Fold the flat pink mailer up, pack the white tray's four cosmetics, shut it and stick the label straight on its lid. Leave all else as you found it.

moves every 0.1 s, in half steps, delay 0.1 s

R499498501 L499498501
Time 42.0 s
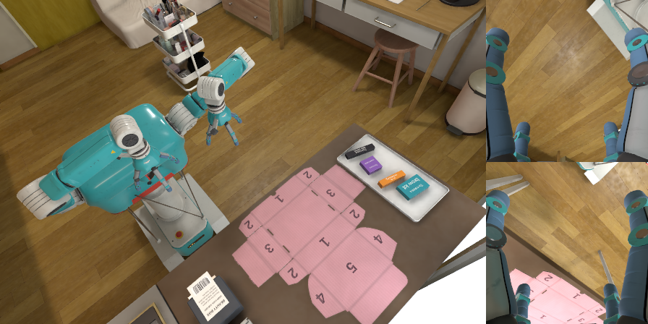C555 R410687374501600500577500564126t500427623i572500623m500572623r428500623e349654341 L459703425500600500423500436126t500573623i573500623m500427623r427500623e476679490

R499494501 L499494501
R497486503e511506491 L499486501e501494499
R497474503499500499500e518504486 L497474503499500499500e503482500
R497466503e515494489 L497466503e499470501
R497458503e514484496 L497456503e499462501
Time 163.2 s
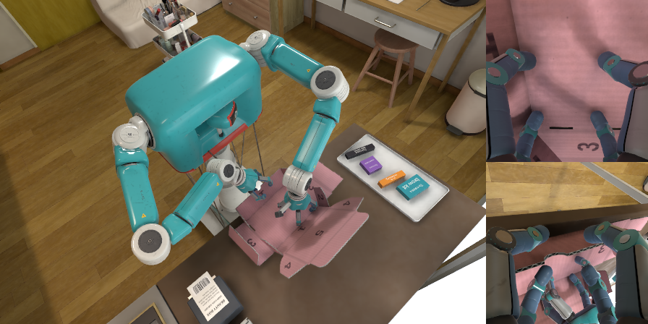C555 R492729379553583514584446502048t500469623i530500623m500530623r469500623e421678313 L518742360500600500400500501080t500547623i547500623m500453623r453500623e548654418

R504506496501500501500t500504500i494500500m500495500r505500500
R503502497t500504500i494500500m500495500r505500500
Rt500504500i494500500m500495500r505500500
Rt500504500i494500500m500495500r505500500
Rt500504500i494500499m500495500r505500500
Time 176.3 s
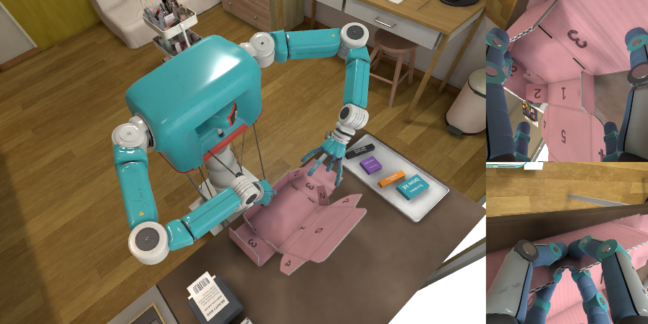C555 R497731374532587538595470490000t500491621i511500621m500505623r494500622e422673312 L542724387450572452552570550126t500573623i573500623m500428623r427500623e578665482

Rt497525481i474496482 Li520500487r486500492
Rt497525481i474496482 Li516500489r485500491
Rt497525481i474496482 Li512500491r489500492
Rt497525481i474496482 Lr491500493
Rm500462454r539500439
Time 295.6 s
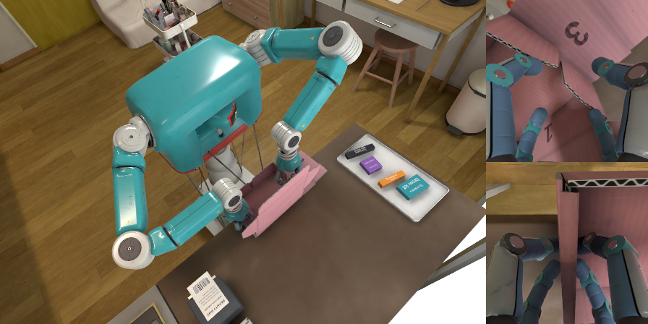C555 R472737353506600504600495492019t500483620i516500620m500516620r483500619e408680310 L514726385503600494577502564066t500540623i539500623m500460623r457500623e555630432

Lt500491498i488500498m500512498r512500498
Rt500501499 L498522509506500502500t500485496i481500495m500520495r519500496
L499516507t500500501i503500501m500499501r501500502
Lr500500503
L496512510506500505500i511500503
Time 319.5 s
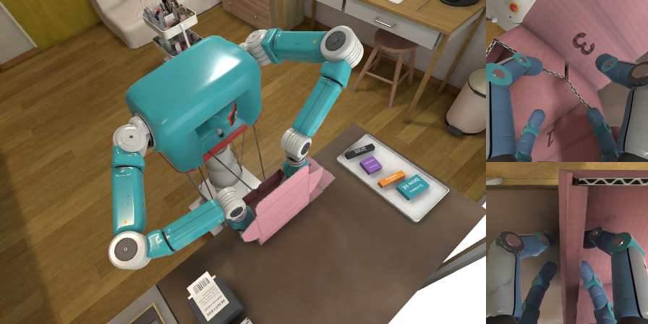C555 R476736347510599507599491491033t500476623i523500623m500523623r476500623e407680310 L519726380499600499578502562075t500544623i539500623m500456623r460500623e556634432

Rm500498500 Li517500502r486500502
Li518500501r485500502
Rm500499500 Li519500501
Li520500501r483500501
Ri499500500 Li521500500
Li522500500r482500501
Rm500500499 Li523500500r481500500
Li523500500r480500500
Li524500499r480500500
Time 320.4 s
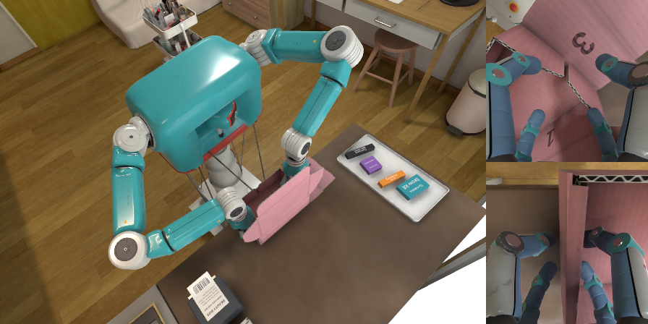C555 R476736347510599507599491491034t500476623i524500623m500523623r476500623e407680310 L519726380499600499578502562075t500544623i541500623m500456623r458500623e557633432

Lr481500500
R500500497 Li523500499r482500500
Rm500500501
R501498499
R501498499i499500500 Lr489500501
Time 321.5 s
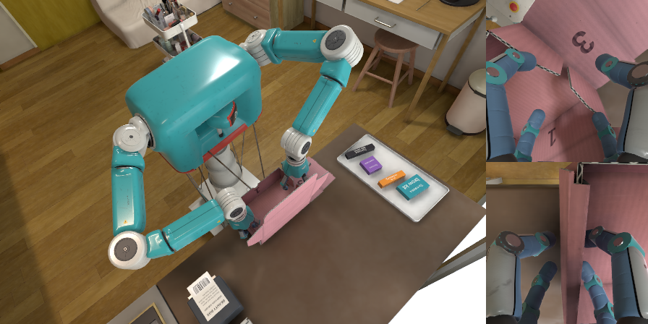C555 R476736347510599507599491491034t500476623i524500623m500524623r476500623e406680310 L519725380499600499578502562074t500544623i545500623m500457623r451500623e557633432

Lr505500501
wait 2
L501522508t500498500i499500501m500502500r503500501
Lt500493499i491500500m500510499r510500500
Lt500485497i480500496m500522495r522500497
Ri498500500m500501500 L501522508t500474492i465500488m500536487r538500488
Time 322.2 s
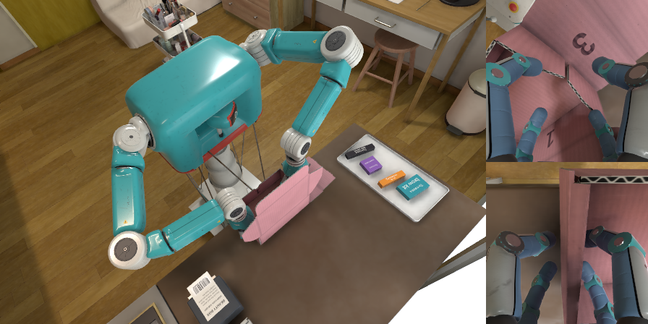C555 R476736347510599507599491491034t500476623i524500623m500524623r476500623e406680310 L519726381499600498578502562063t500538623i539500622m500462623r457500622e557634432

L498520509t500503501i503500502m500496501r503500502
Ri500500501m500500499 Lr489500505
Ri501500500 L498506506r474500509
Ri501500500 L499508504t500506501i517500504r471500508
Li518500504r468500507
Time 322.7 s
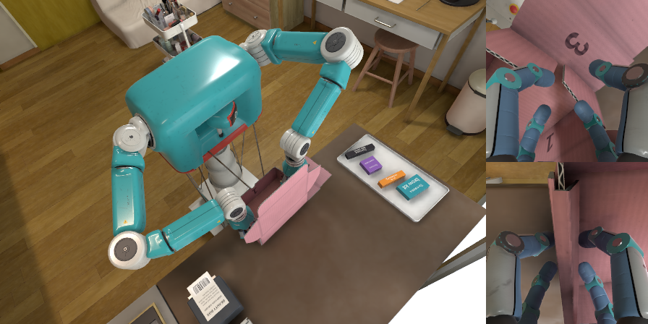C555 R476736347510599507599491491035t500476623i524500623m500525623r476500623e406680310 L518728382499600499578501562061t500538623i525500620m500464623r479500618e557634432

Rm500499500 Li520500504r466500506
Li522500504r463500505
Li524500504r460500504
Rm500498500 Li524500503r458500503
Rt500500501 Li525500503r457500502
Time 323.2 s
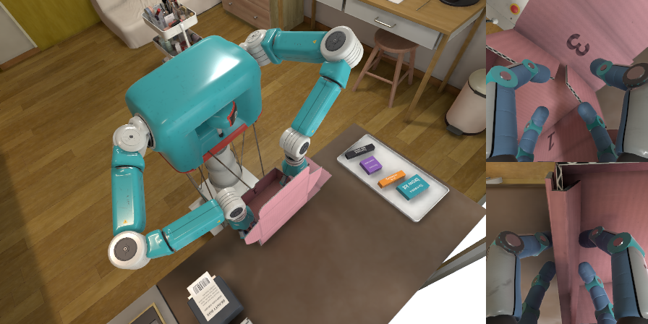C555 R476736347510599507599491491036t500476623i524500623m500525623r476500623e406680310 L518727382499600499578502562062t500538623i531500621m500462623r474500620e557634432

Li525500502r456500501
Li525500502r456500500
Rm500498500 Li524500502r456500500
Li524500502
Rm500499500 Li504500500
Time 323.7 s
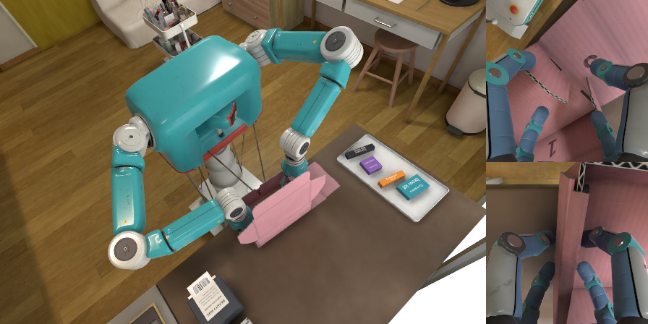C555 R476736346509599507599491491034t500476624i524500623m500524623r475500624e406680310 L519727382499600499578501562062t500538623i549500624m500462623r449500623e557634432

Rt500500499 Li494500500r488500498
Rm500501500 Li485500499r503500501
Li486500499r516500503
Li489500499r527500503
Rr501500499 Li491500499r526500502
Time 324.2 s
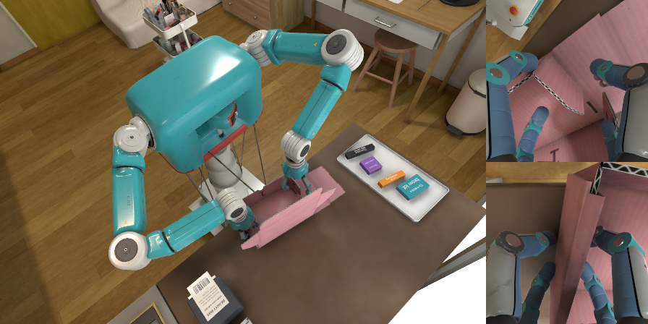C555 R477736346509599507599491491035t500476623i525500623m500524623r475500623e406680310 L519730382499600500578501562062t500538623i542500623m500462623r442500623e557635431

Rr502500499 Li493500499r519500500
Ri499500500 Li494500499
hold
hold
hold
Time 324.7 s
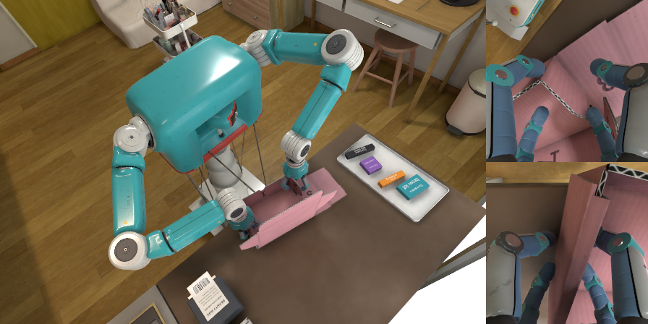C555 R477736346509599507599491491035t500476623i524500623m500524623r475500623e406680310 L519729382499600500578501562062t500538623i537500623m500462623r461500623e557635431

L499490501i498500500
L499480501i499500500
L497468503
Rt500503500m500496500r501500500 L498460506t500504500i504500500m500496500r497500500e499474513
R499498501500502500500t500504500m500495500r499500500 L502464507500498500500t500512500i514500500m500488500r489500500e499476513
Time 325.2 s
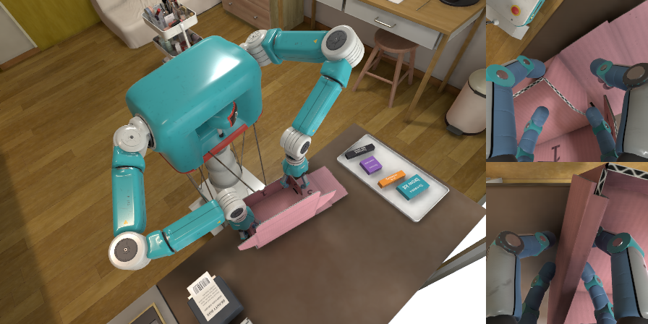C555 R477736346509599507599491491035t500476623i524500623m500524623r476500623e406680310 L519725382499600500578501562062t500538623i536500623m500462623r461500623e557633432

R499498501500506500500t500504500m500495500 L505476507e502484513
R499498501500508500500t500499500m500499500r501500500 L506488508
R499498499500508500500t500512494i480500491m500480490r520500492 L509496508
R499498499500510500500t500525485i464500477m500465475r536500478 L512498508
R499496499500510500500t500532477i458500464m500458462r542500465 L512500508500498500500
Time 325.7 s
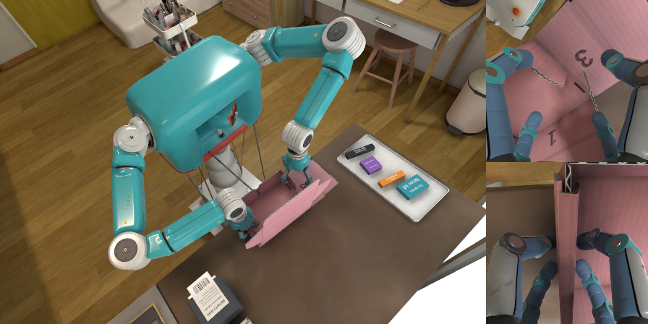C555 R476736346510599507598491485020t500482621i516500621m500516621r482500621e406680310 L521721384499600500578501563085t500550623i549500623m500451623r451500623e557629436

R497496500500510500500t500523482i469500473m500468470r533500471 L512498508
R497496500500510500500t500522483i470500474 L512498508
R499496501499510499500m500468471 L510498506
R499496501499508499500t500521484 L509500508
L507500507500498500500
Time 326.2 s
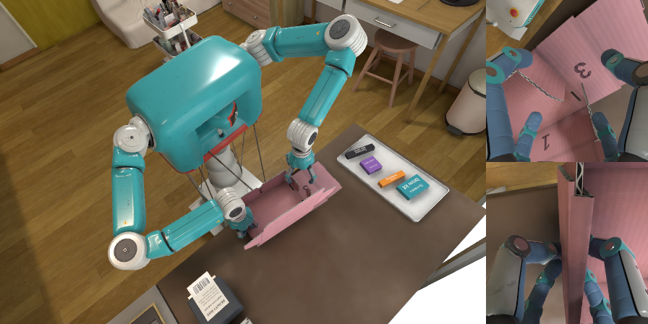C555 R476736346510599506596491475010t500488619i511500618m500511619r486500619e406680310 L524721385499600500577501564086t500550623i550500623m500451623r450500623e560630439

L504498504
R499496501501496499500
R499496501501492499500
R500498503500490500500
R500498503500490500500
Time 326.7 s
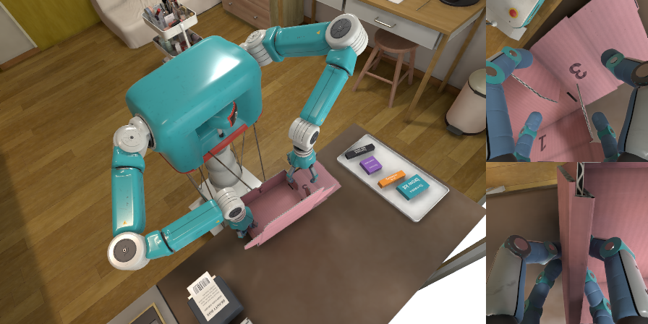C555 R476736346510599506598492479010t500488619i511500618m500511619r486500619e406680310 L525721386498600500577501564086t500550623i550500623m500451623r450500623e560630439

R499496504500490500500
R499496504500488500500
R499496504501488499500 L499500501
R499496504501490499500i470499475r533499470 L499504501
R499498501500494500500 L499516501
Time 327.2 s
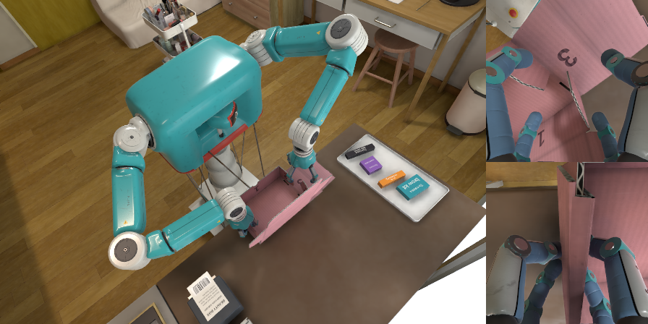C555 R476736347509599508599491489010t500488618i511500618m500511619r486500619e406680310 L525721386498600500577501564086t500550623i550500623m500451623r450500623e560630439

R499498501500496500500 L497526500
L494532498
R499496501 L490532494
L482522487e486512474
L479508481
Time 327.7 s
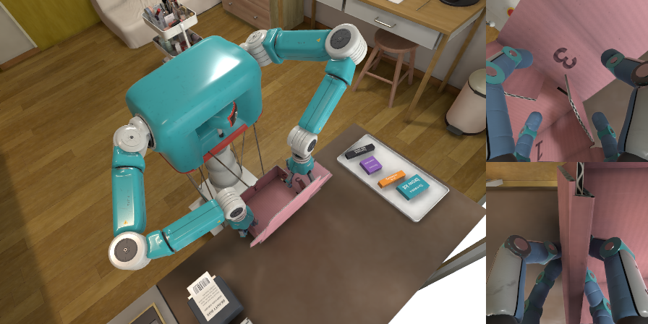C555 R476736347509599508599492491010t500488619i511500618m500511619r486500619e406680310 L523730384498600500577501564086t500550623i550500623m500451623r450500623e559635434

L479500484
L485494490
Ri470499475m499468471r534499469 L496486499
L502476504
L502466504
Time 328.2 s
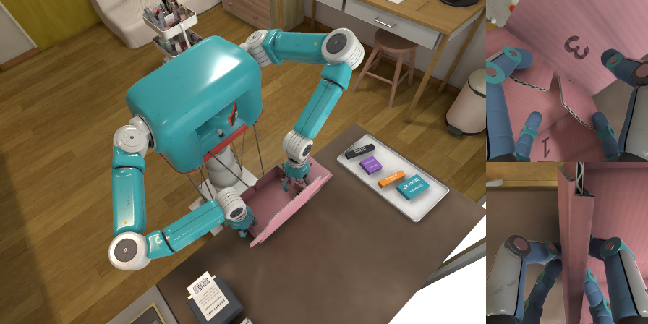C555 R476736347509599508599492491010t500488618i511500618m500511619r486500619e406680310 L520728382498600500577501564086t500550623i550500623m500451623r450500623e557634433

L499460501
L496464499
L493474496
L493486496
L494494498
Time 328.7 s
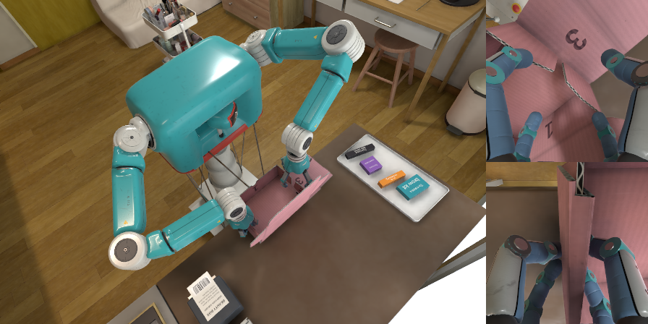C555 R476736347509599508599492491010t500488619i511500618m500511619r486500619e406680310 L519721381498600500577501564086t500550623i550500623m500451623r450500623e557631434

Ri471499476m499468471r534499468
Ri471499476m499468471r534499468
Ri471499476m499468471r534499468
Ri471499476m499468471r534499468
Ri471499476m499468471r534499468
Ri471499476m499468471r534499468
R499496501i471499476m499468471r534499468
R497496503i471499476m498468471r534499467
Ri471499476m498468471r534499467
R499496501i471499476m498468471r534499467
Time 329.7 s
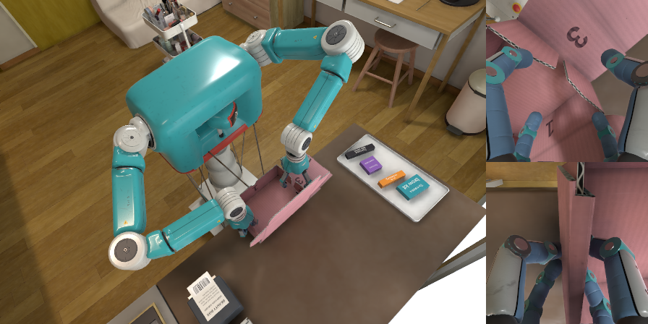C555 R476735347509599508599492491010t500488618i511500618m500511619r486500619e406680310 L519721381498600500577501564086t500550623i550500623m500451623r450500623e557630434

Ri471499476m498468471r534499467
Ri471499476m498468471r534499467
Ri471499476m498468471r534499467
R499500501i471499476m498468471r534499467
R499502501i471499476m498468471r534499466
R499504501i471498476m498468471r534499466
R499504501i471498476m498468471r534499466
R499504501i471498476m498468471r534499466
R499504501t499521485i471498476m498468471r534499466
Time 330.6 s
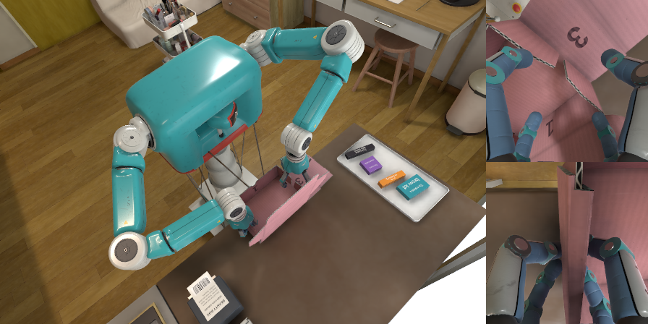C555 R476736347509599508599491491010t500488618i511500618m500511619r486500619e406680310 L519721381498600500577501564086t500550623i550500623m500451623r450500623e557630434

Rt500522483i469500471m500467469r533500471
hold
hold
L499498501
L496500504
L493504507500498500500
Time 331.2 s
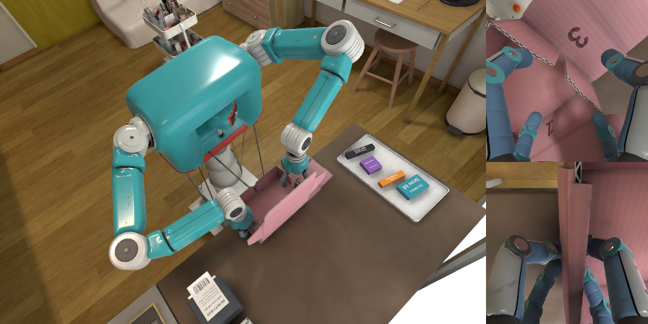C555 R476737347510599507599491491010t500488619i511500619m500511619r486500619e406681310 L519721381498600500577501564086t500550623i550500623m500451623r450500623e557630434

L492508509
L495512506
L496516504e497506492
L497518503e495506490
Rt500521484i469500472m500468470r533500472 L497516503
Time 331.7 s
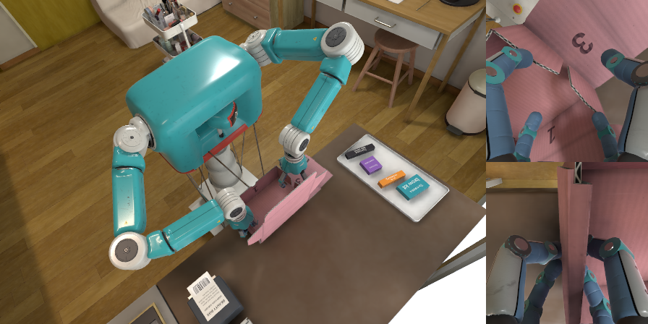C555 R476737347510599507599491491010t500488619i511500619m500511619r486500619e406681310 L518724383498600500576501565086t500550623i550500623m500451623r450500623e556632432

Rt500515490i477500482m500475481r526500482 L499512501
Rt500501500i495500498m500494497r507500497 L499514504
R500496500t500490504i511500504m500511503r492500503 L500518506r499500501
R500496500t500488504i514500504m500514504r489500504 L500520506i500500502
R500496500500498500500t500487504i515500504m500515504r488500504 Li500500502
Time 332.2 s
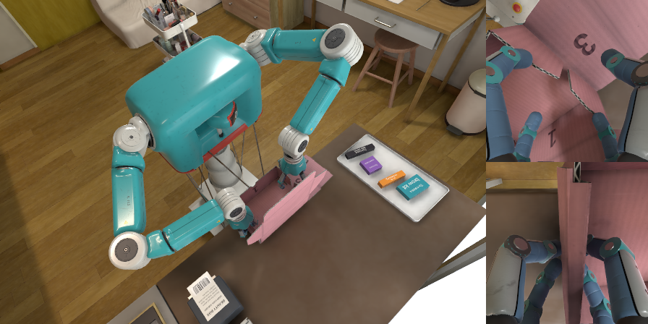C555 R476737347509599508599491491018t500483621i515500620m500515620r484500620e406681310 L517725383498600499576502565086t500550623i549500622m500451623r451500622e556632432

R499494499t500493502i512500503m500512503r493500503
Rt500499501i508500502r498500501 Li506500502r495500502
R501494499t500502500m500504501 Li508500502r493500502
R501494499i501500500 L497516503i510500502r491500502
Ri496500500m500500499 L496516499i512500502r489500501
